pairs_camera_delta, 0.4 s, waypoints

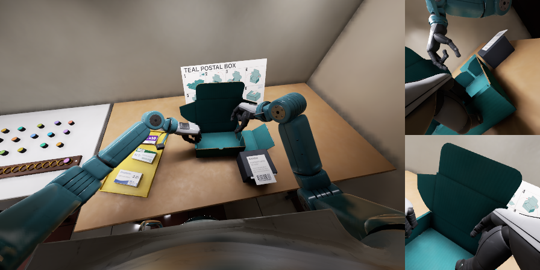R 135 -45 564, -34 59 74, -11 -80 59, 33, tips 15 14 124, 16 80 125, 6 44 74. L -28 28 623, 25 51 82, -95 30 10, 0, tips 14 -34 123, 17 -53 124, 7 -45 63. Base. Head -6 54. Camera 1416, 0 -59 -81

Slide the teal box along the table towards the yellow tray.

R: position x=+1 y=+0 z=+0 rotation rx=+0.0 ry=-0.1 rz=+0.0 grip=-1 thumb thumb_x=+0 thumb_y=+0 thumb_z=+0 index index_x=+0 index_y=+1 index_z=+0 middle middle_x=+0 middle_y=+0 middle_z=+0 | L: position x=+1 y=+0 z=+0 rotation rx=+0.3 ry=-0.1 rz=-0.6 thumb thumb_x=+5 thumb_y=-22 thumb_z=-9 index index_x=+4 index_y=+20 index_z=-10 middle middle_x=+0 middle_y=+0 middle_z=+0 | base forward=-2 left=+52 turn_left=+0.0
